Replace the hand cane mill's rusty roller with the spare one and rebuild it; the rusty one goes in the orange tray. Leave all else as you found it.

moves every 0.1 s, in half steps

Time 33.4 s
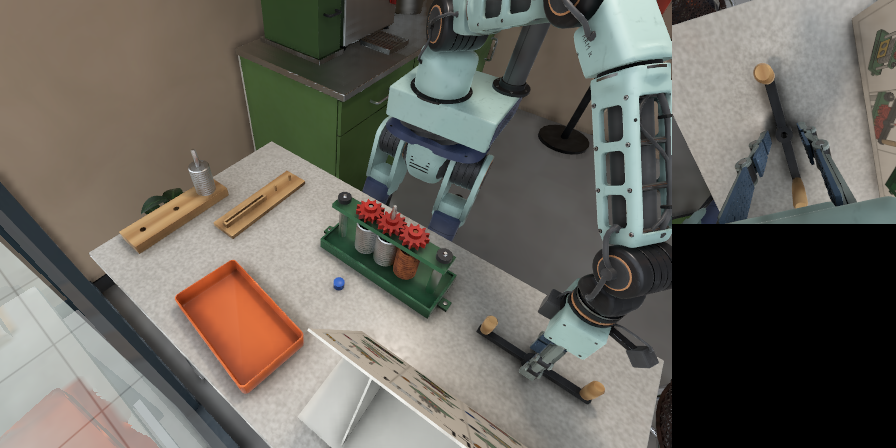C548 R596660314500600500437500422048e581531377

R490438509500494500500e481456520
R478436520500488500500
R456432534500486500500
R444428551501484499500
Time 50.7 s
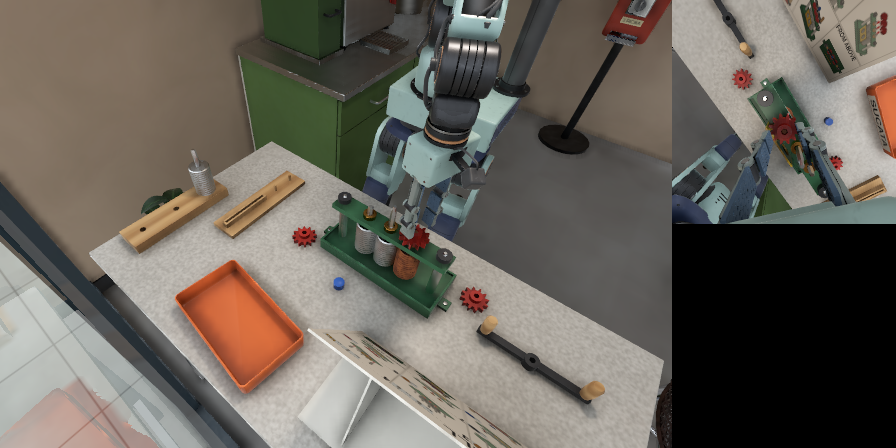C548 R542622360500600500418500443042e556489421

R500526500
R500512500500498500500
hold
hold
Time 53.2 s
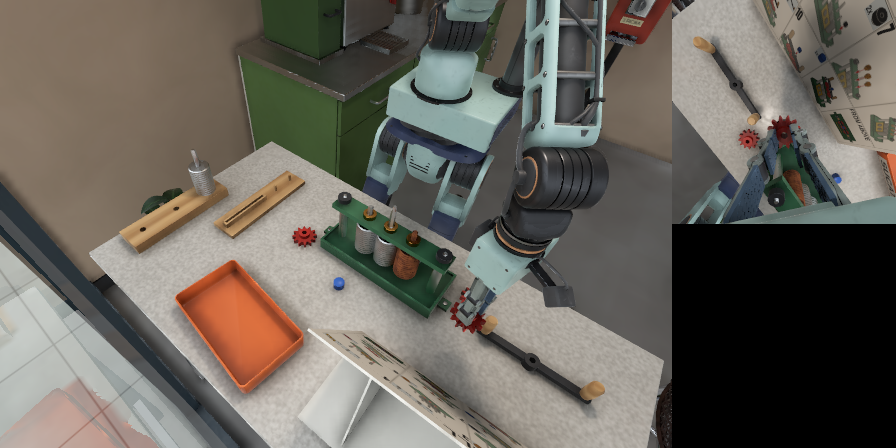C548 R561633323500600501418501443023e562511390

R518598463
R510594475e498566453
R504584486
R500562494
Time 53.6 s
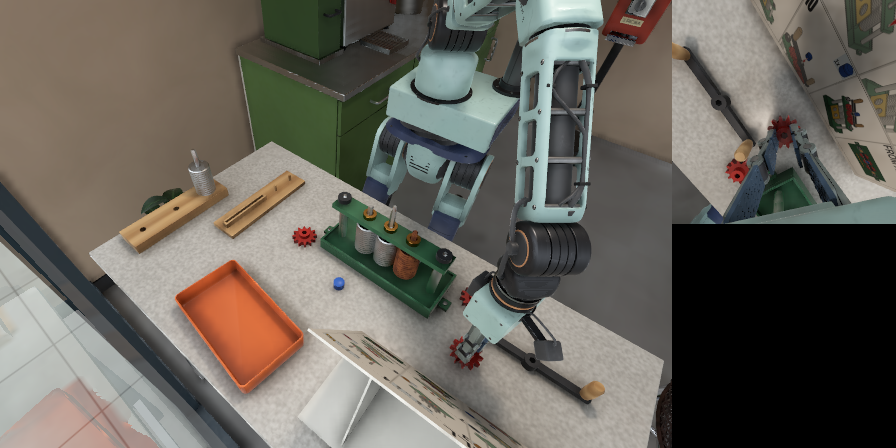C548 R564656315500600501418500443023e563526379

R500536500
R499514501
R499502501
hold
hold
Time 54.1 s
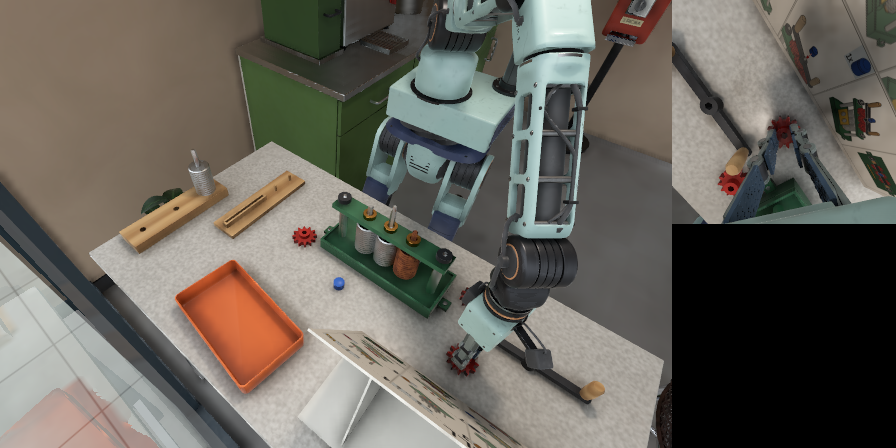C548 R564660315500600500418500443023e563528378

R499502501500500500519
hold
R500502500
hold
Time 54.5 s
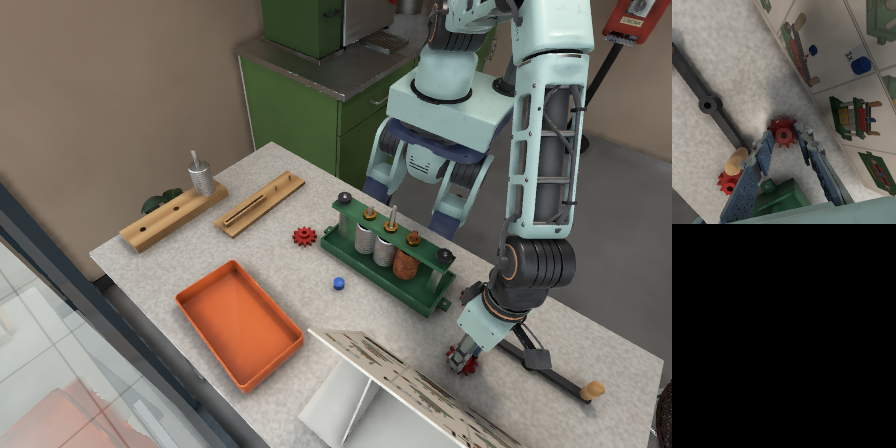C548 R564661315500600500418500443042e563528378

hold
hold
R500490500
R500474500
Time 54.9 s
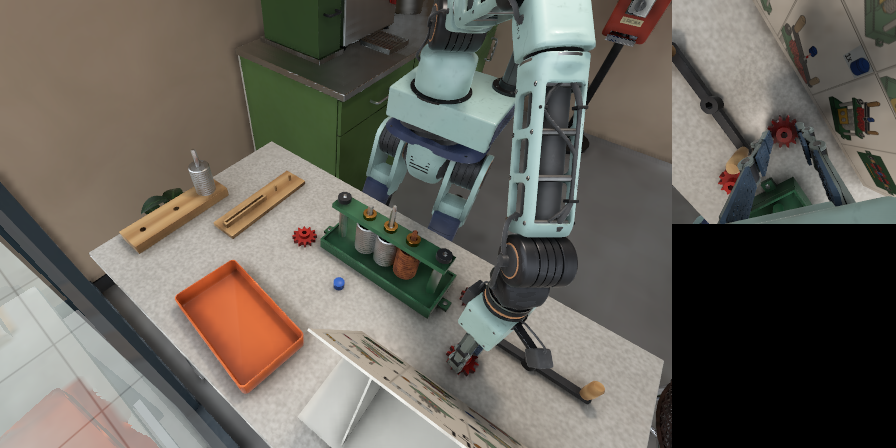C548 R564660315500600500418500443042e563528378

R498450504500500500497
R494426511500496500497
R486412523500494500500
R477410537500492500500
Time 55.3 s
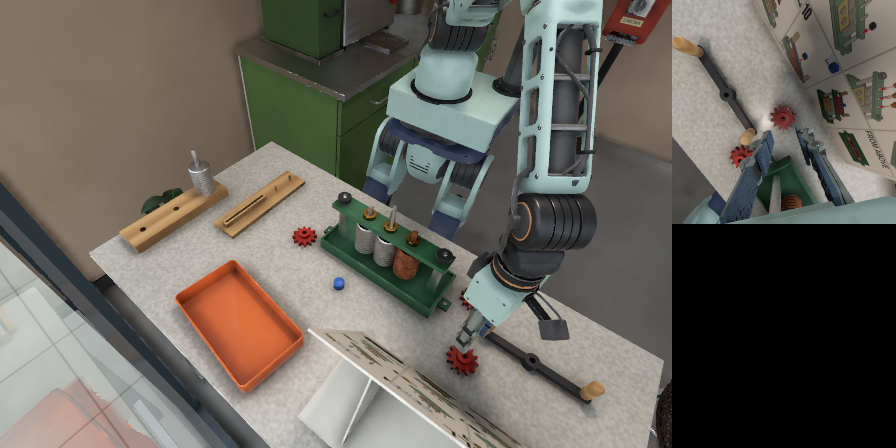C548 R562643318500600499420499440039e563517385

R470416551503492500500
R466424561503492500500
R460432566503492500500e475438568
R455436573501492499500
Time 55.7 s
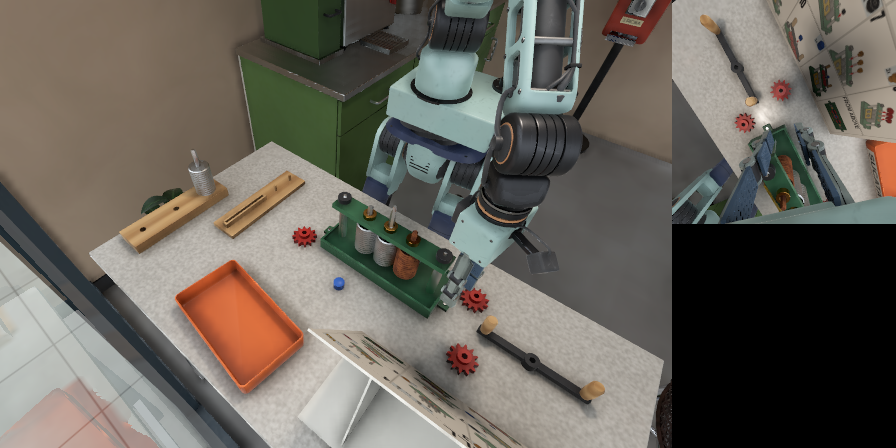C548 R554626332500600499424500435039e559503399

R455442576501492499500
R455448578501492501500
R453454580501492501500
R450460582503490500500
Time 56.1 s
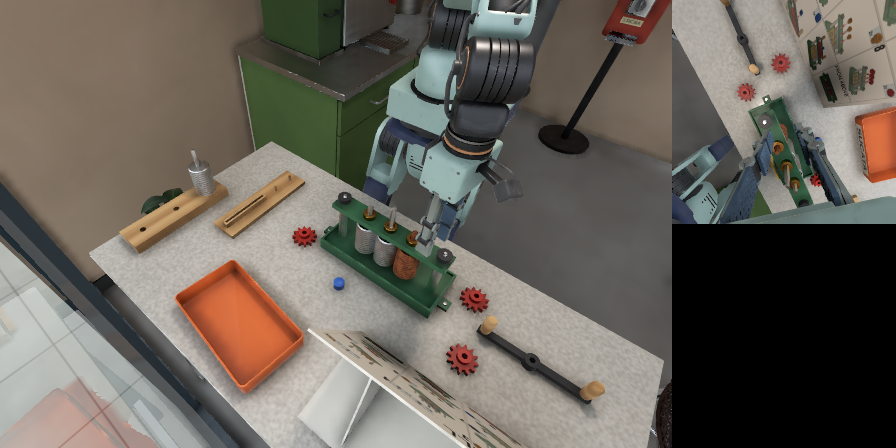C548 R544615349500600499428499431039e556491416

R449468584503490500500
R447476585503490500500
R455490576503490500500
R467508554503490500500
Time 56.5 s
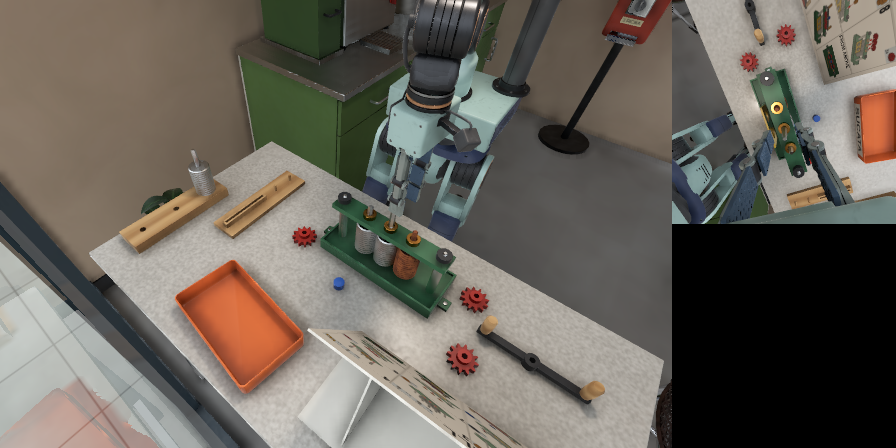C548 R534611366500600499434500425039e556485430

R481516530503492500500
R492510512
R498502504500498500500
hold
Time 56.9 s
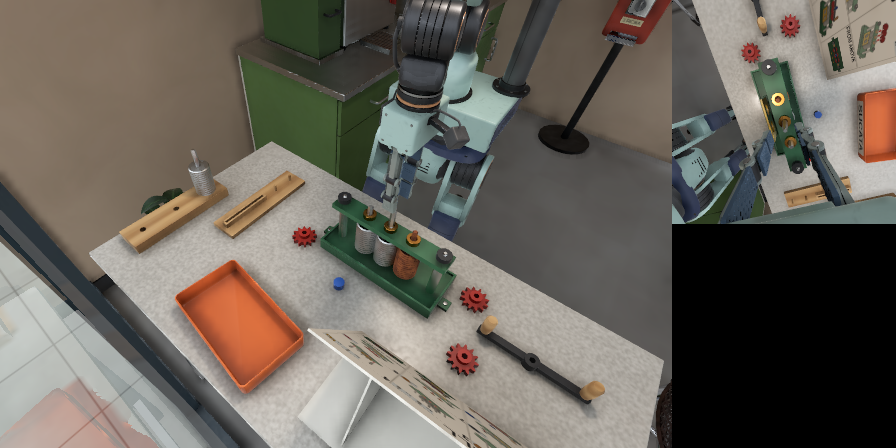C548 R532613369500600500436500423039e555485431

hold
R500520497
R502542496
R500554497
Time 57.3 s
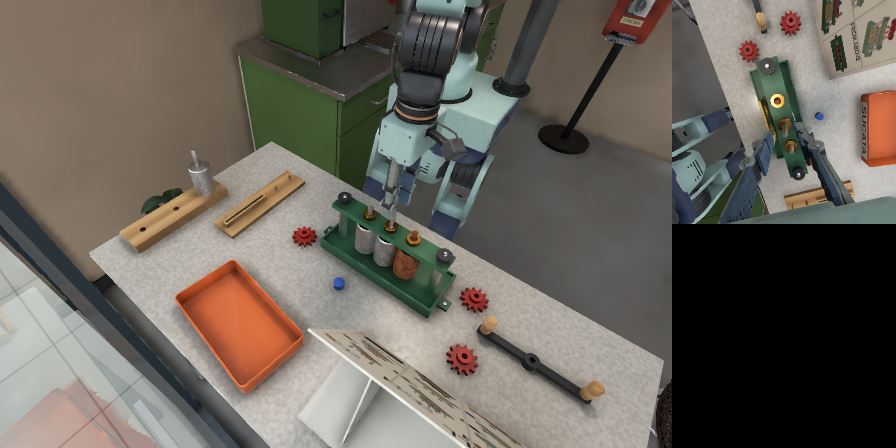C548 R532617368500600500436500423039e554486428

R501554499
R500552500
R500546500
R500530500
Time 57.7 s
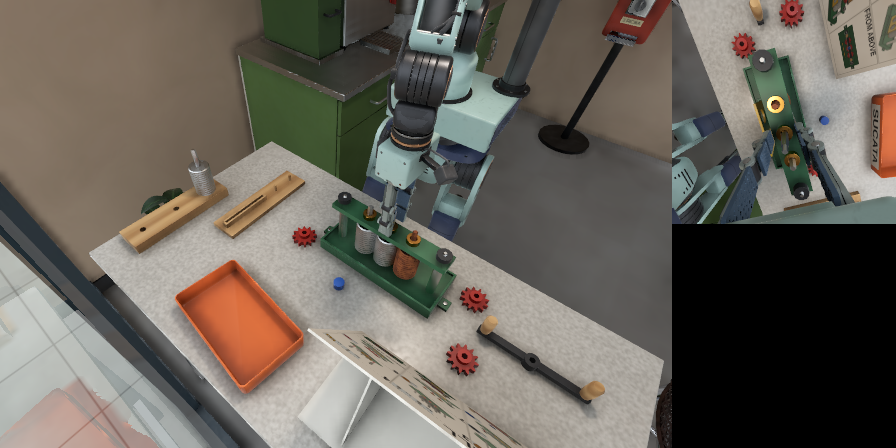C548 R532630368501600500436501423039e551490421

R500514500
hold
hold
R500500500501500501461
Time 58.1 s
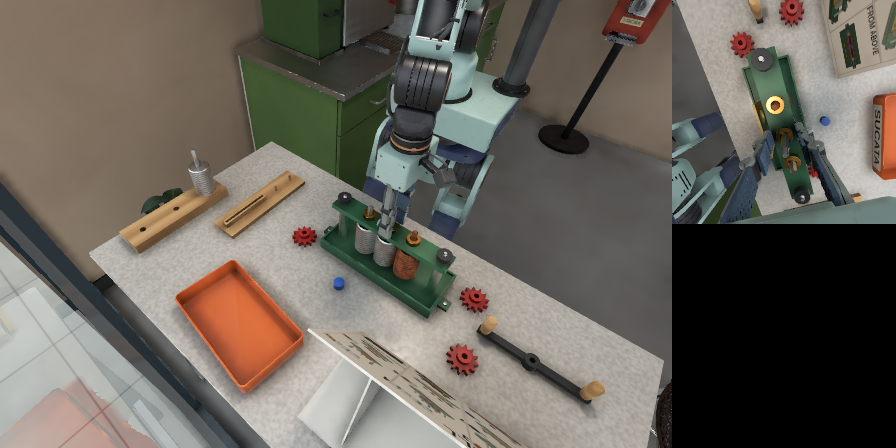C548 R532631368500600500436500423039e550491419

hold
hold
hold
hold
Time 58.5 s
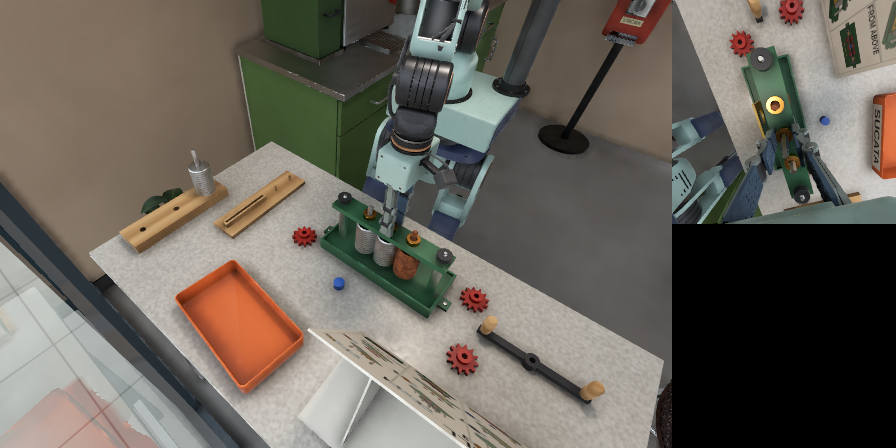C548 R532631368500600500436500423027e550491419

hold
hold
hold
R500480500
R500458500
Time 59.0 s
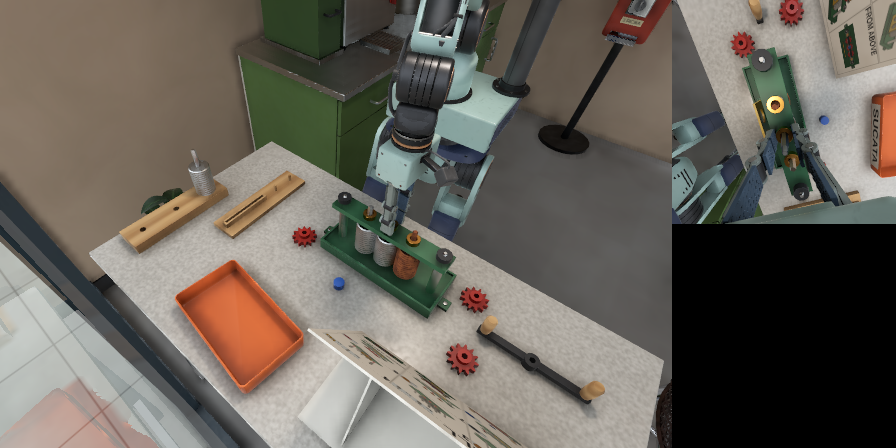C548 R532628368500600500436500423027e551490420

R501440501
R501430501
R500426500
R499432499
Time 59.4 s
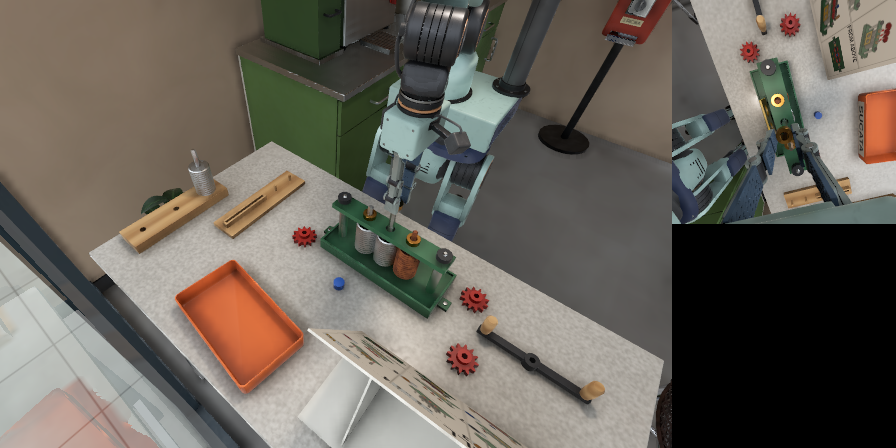C548 R532613368500600500436500423027e555486430

R487452485
R475480469
R463520450
R455554441e453534430
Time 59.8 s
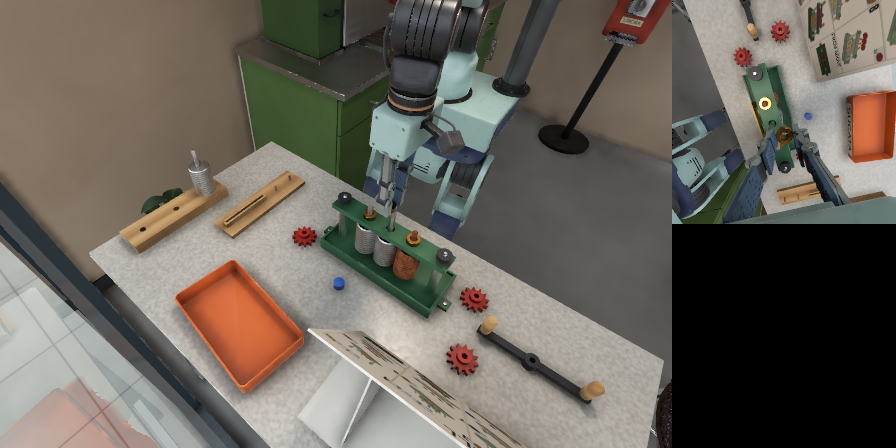C548 R526612360500600501436501423027e553487427

R458578444
R463590453
R472598463
R479600471
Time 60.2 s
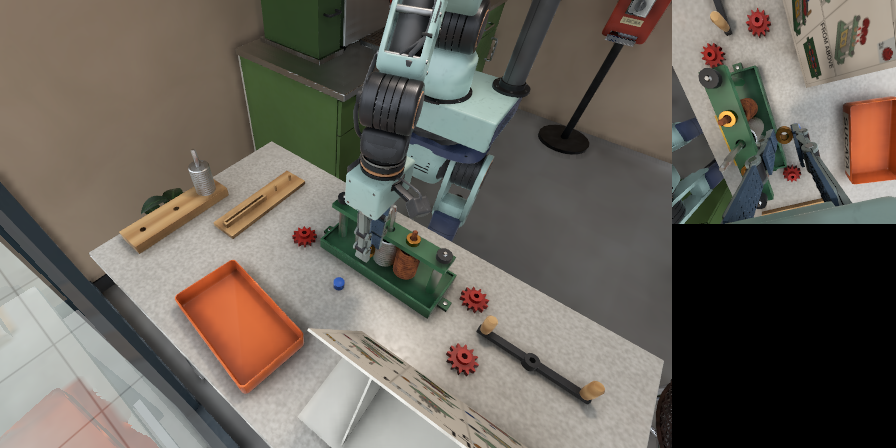C548 R519632351500600501436501423027e543498410

R483606478
R488606484
R493600490
R497588494
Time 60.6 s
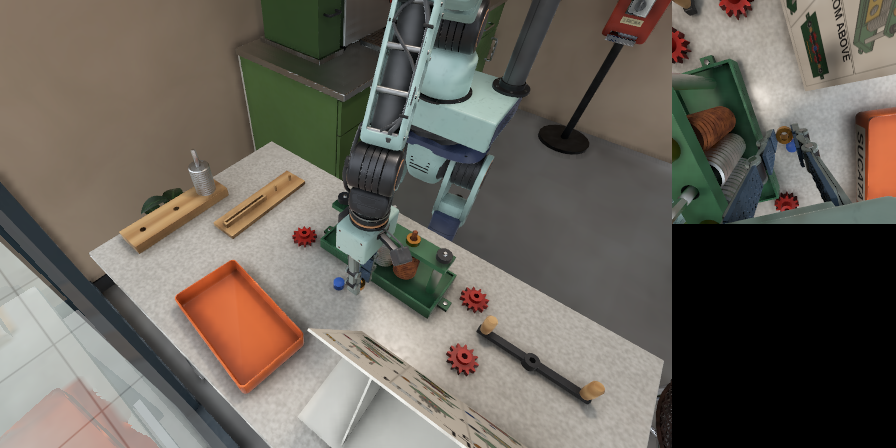C548 R516654348500600501436501423027e537511397

R499562499
R501536501
R501514501
hold
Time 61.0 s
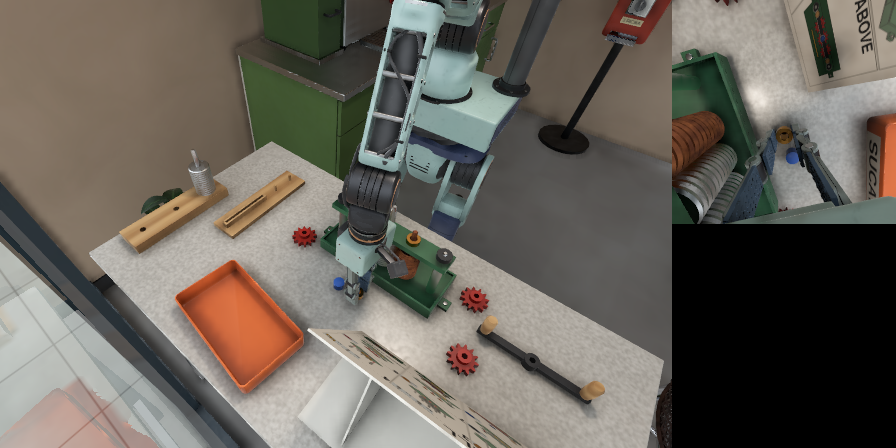C548 R516660348500600500436500423027e535517392

hold
R500504500500500500513
R500500500
R501486501
R501462501
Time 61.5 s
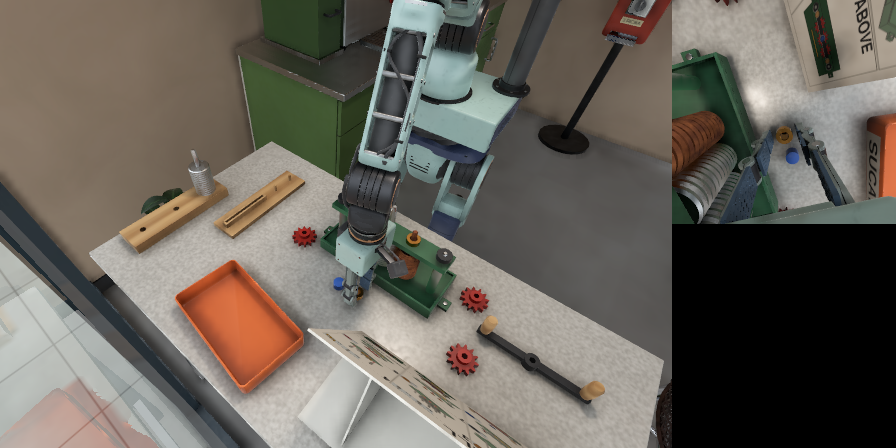C548 R516660348500600500436500423040e536516393

R501434501
R501414504e510448547
R502400509
R502396517
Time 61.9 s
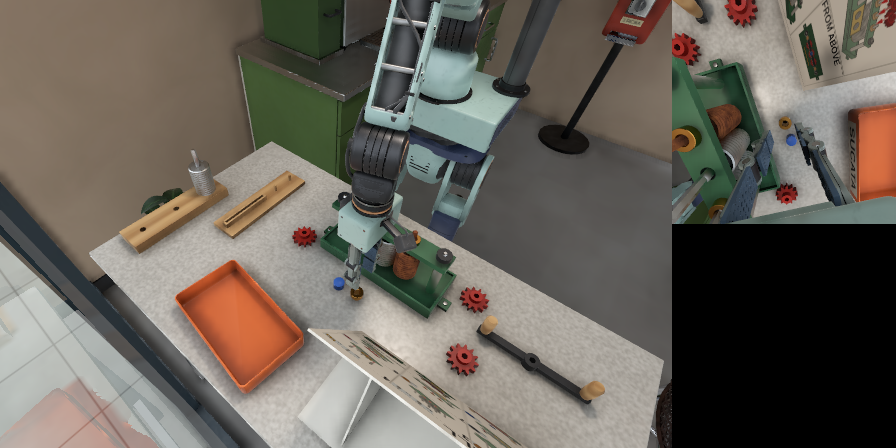C548 R517642349499600500436499423040e539505403

R506400524
R507404534
R510416553
R513430569
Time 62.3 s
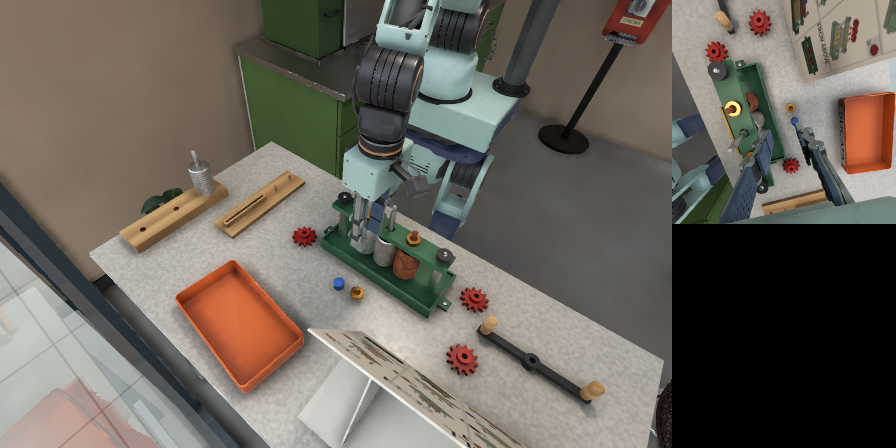C548 R518621357499600500436499423040e546493418

R517464584
R518498592501500499500
R513526572
R509534546
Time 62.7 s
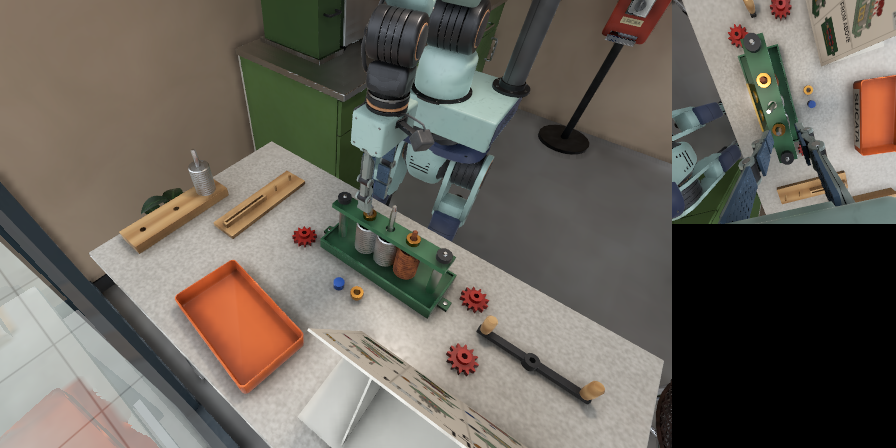C548 R521617373500600499436499423040e551486430

R505524520
R501510507
hold
hold
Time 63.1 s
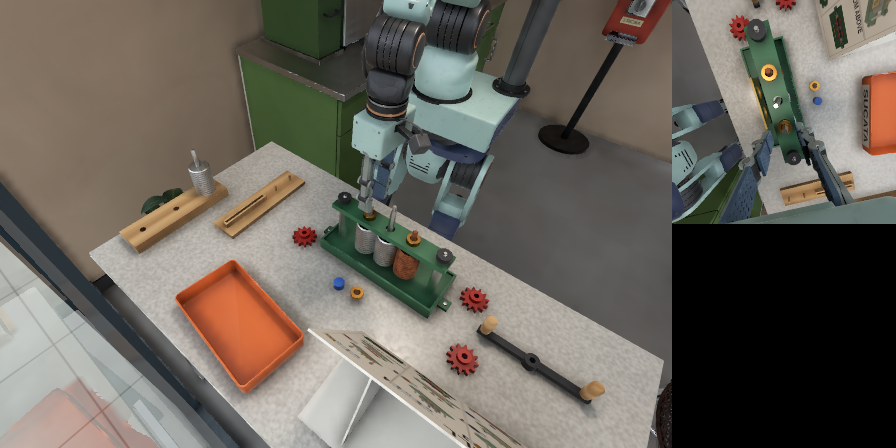C548 R522622377500600500436500423040e550486430

hold
hold
R499516499
R500532497
R500538497
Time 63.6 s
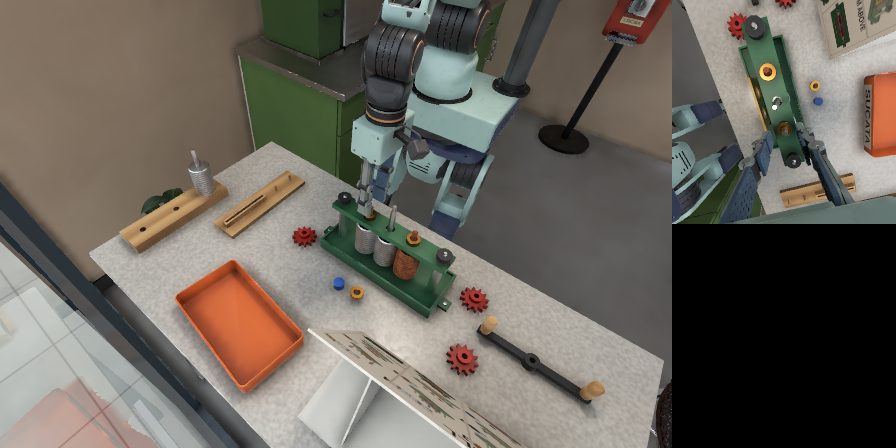C548 R522624377500600500436500423040e549488427

R499534499
R500524500
R500512500
R501504501
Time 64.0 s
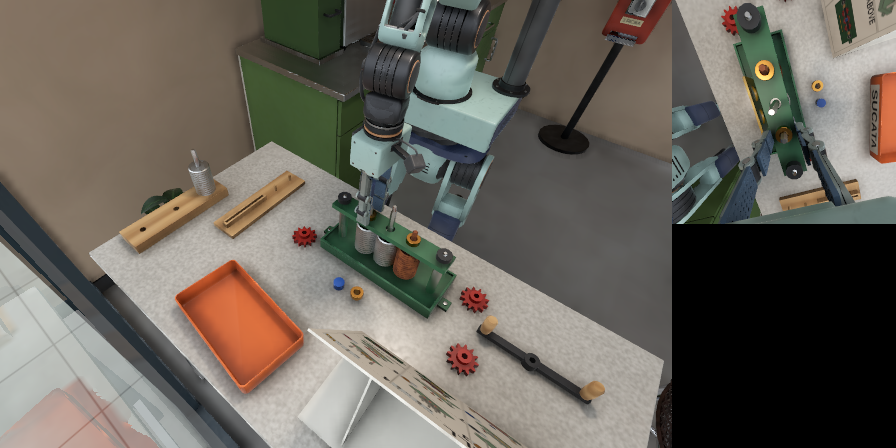C548 R522630376500600500436500423040e547490423

hold
R500500500
R500500500500500500460
hold
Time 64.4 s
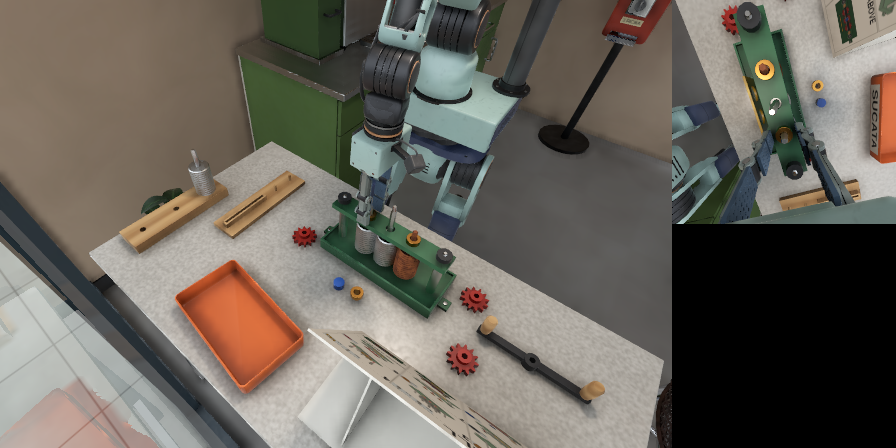C548 R522631377500600500436500423037e547490423

hold
hold
hold
hold
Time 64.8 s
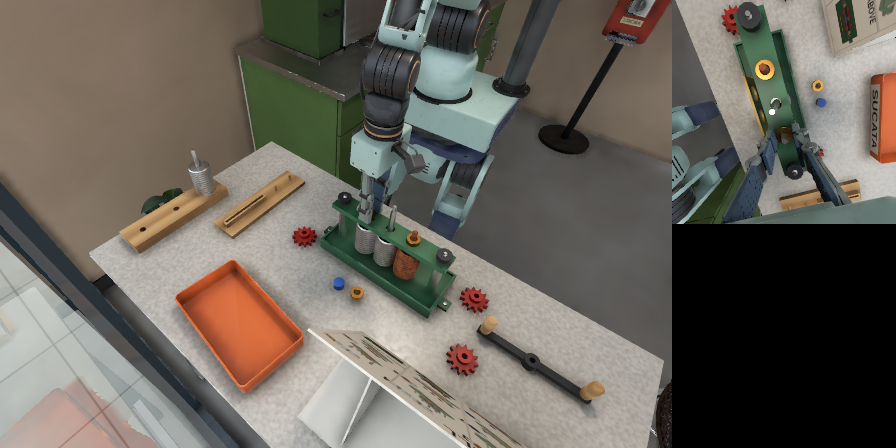C548 R522631377500600500436500423027e547490423

hold
hold
R500482500
R500460500
R500442500
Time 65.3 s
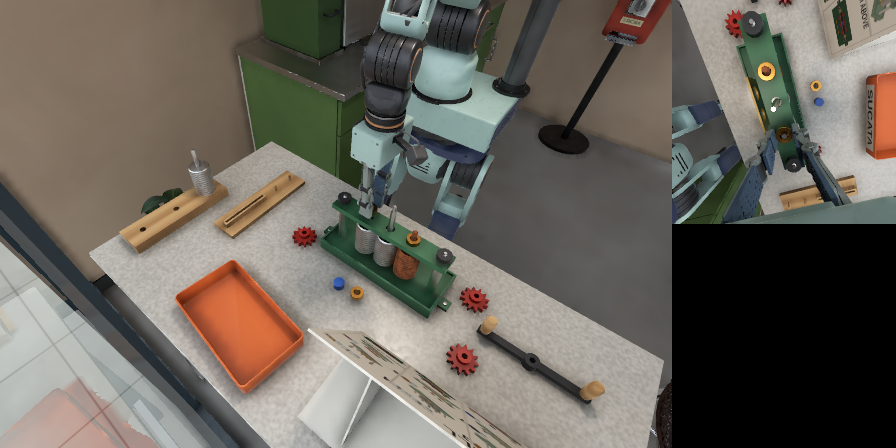C548 R522625377500600500436500423027e548488426

R499436499
R486450491
R470476484
R449510473
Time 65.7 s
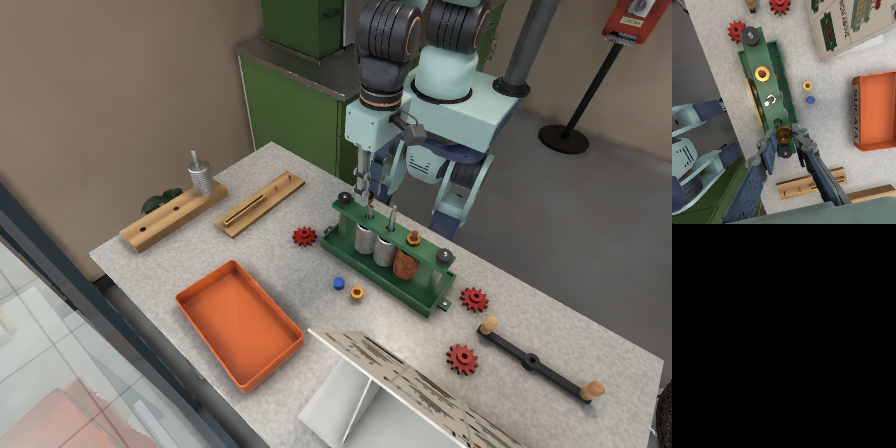C548 R518616374500600500436500423027e551486431

R435536467
R437558466
R444572470e439544444
R455582476
